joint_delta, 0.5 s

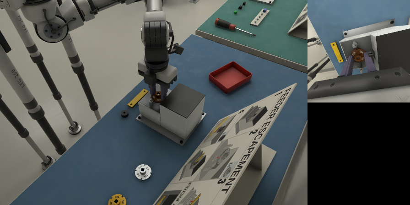R joints -50 99 83 115 78 93 38, 669 -62 88, -1 0 -100, 97 -23 -1, 32. Torso joints 596. Camera 895 -548 660, -30 59 -75, 92 39 -5

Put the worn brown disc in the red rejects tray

R498499500502501499500476
